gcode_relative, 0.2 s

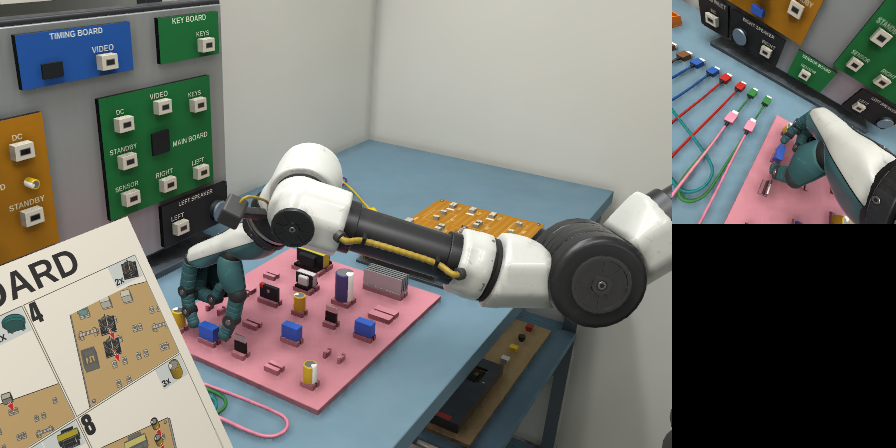R 704 -103 35, 7 20 -98, 93 -36 -1, 20, tips 15 22 125, 15 71 126, 6 43 74, -10 40 66, -21 39 60. Base. Camera 420 589 489, 17 -90 -40, -98 -20 3

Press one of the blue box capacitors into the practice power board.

G91 G1 X0.2 Y-0.1 Z-2.4 A0.1 B0.2 C-0.5 S20.4
